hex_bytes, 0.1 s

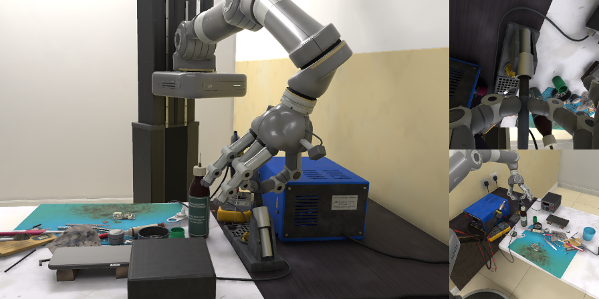R 69 227 774, -33 92 20, -84 -19 -50, 7, tips 0 -16 158, 30 94 176, 0 14 160, -30 94 176. Camera 360, 1 19 98, 100 -3 0

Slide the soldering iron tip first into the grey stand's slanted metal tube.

800800800800800800FFF800800800800800800800800800800800800
